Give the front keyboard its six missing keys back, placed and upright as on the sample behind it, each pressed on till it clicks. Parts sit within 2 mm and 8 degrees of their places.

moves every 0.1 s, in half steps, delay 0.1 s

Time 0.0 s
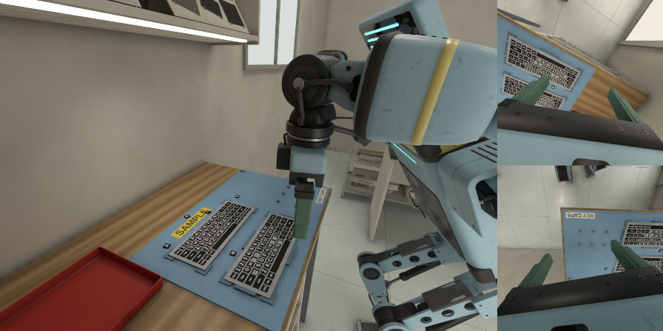C524 R561556447500600500482500402110e593516516 L523560335499600500482500402110e587513293

hold
B502498495
B506494482
B512488465
B518482450
B522477439
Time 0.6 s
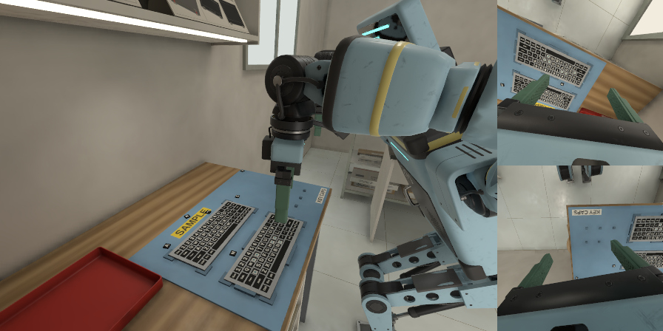C524 R561556458500600501475501403110e596516522 L516560349499600500475500403110e579513300

B523475434
B522476435
B520479441
B517483452
B512488467
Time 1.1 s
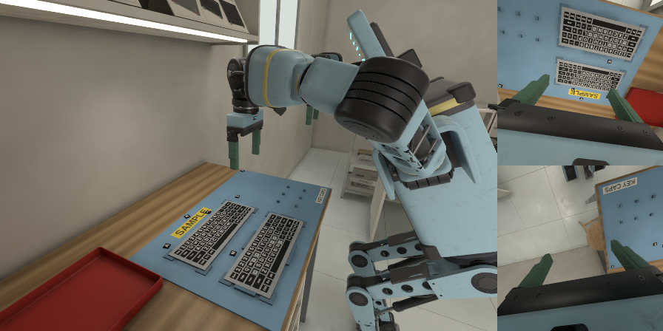C524 R567556495500600500453500412110e616516549 L497560400499600500453499411110e548513337

B505495484
hold
hold
hold
hold
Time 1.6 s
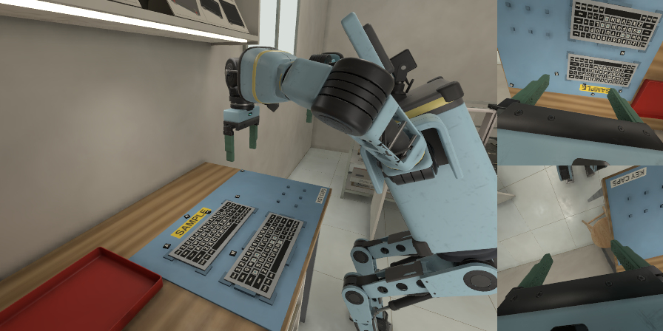C524 R569556501500600500450500414110e623516555 L496560409499600500450500414110e541513348

hold
hold
hold
L500502502500500500460
L498506508500498498460
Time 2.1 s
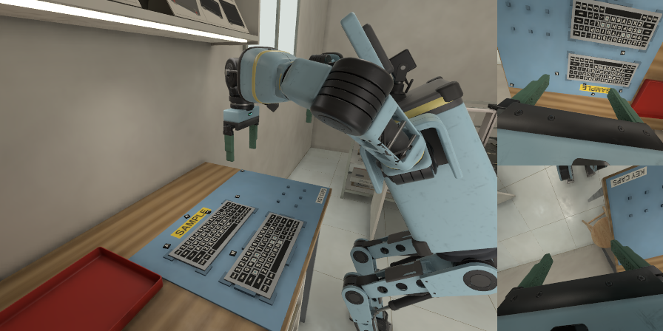C524 R569556501501600500450500414110e623516555 L496560409499600500450500414109e541513347

L498518518500494498460
L496536530500492500460
L493560543500488500460
L490582555500486500463
L488600563500484500500
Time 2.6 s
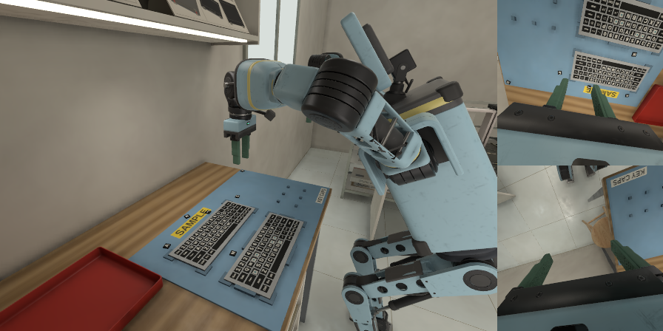C524 R569556501501600500450500414110e623516555 L494570417500600500457500410038e538513352

L488612565500482500500
L490620563500482500500
L491620559502482500500e457550558
L491604549502486500500e460562542
L492584537502490500500e469558530
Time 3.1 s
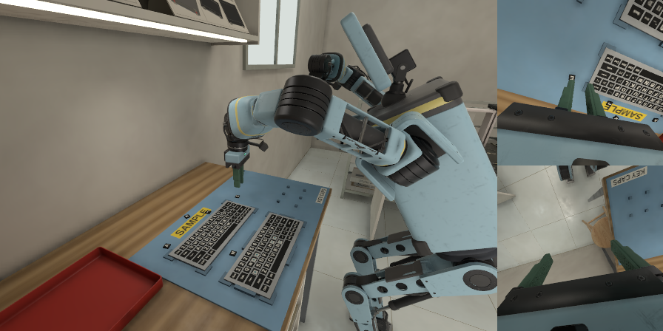C524 R569556502501600500450500414110e623516555 L491601434501600499471500404022e527520369

L495552523502494502500e482538517
L497526512e492518507
L499510504e497506503
Le500500500
hold
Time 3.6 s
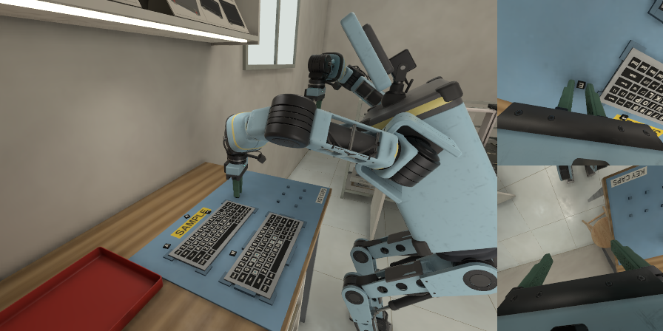C524 R569556501501600500450500414110e623516555 L490611438500600500475500403022e523529374

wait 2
L498504498
L498508498
L498510498
L500510498500500500496
L500508500
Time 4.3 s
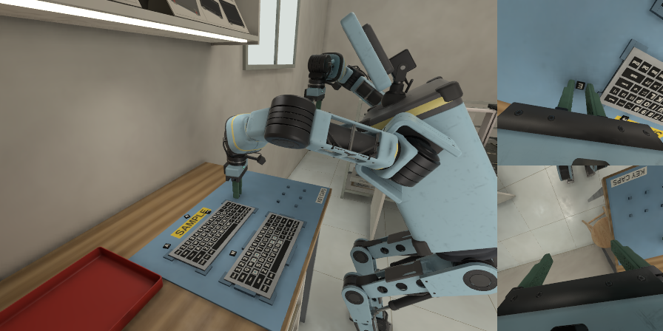C524 R569556501501600500450500414110e623516555 L490612438500600500475500403022e523529374

L500504500500500500496
hold
L500498500
L500490500
L500480498
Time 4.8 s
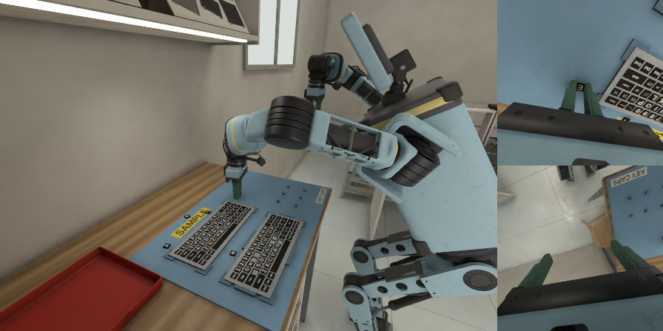C524 R569556501501600500450500414110e623516555 L490613438500600500475500403015e522530374

L501474496
L502474490
L504478470500502500500
L510486447500504500500
L513490421500506500500
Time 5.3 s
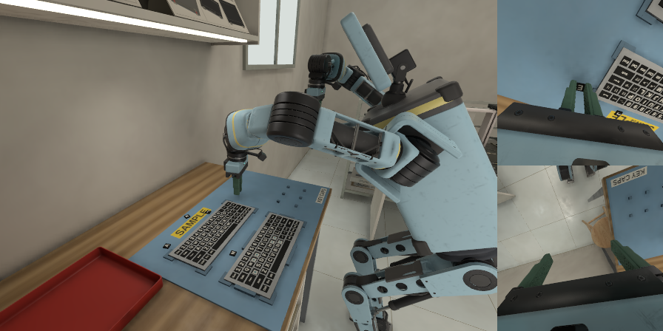C524 R569556502501600500450500414110e623516555 L490607435500600500474500403016e524527370

L518494399500508498500
L520496388500508500500
L521500384498508500500e547536387
L521500384498508500500e553552391
L521500384498508500500
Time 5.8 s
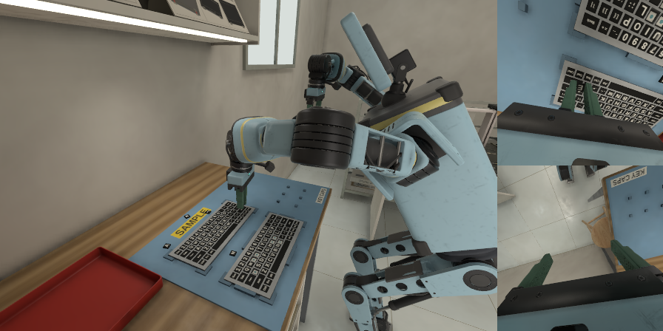C524 R569556501501600500450500414110e623516555 L495606408500600501468500405016e533531344

L522502382498508500500
L522506382498508500500
L519510383498508500500
L517512393498508500500
L515512411
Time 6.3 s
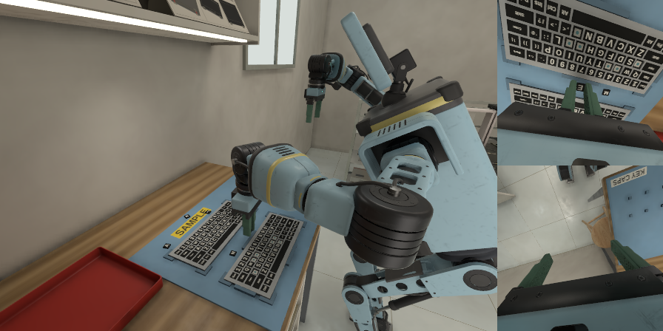C524 R569556501501600500450500414110e623516555 L501607377500600501460501408016e552556319

L513510433498504500500
L507506459
L501504478
hold
hold
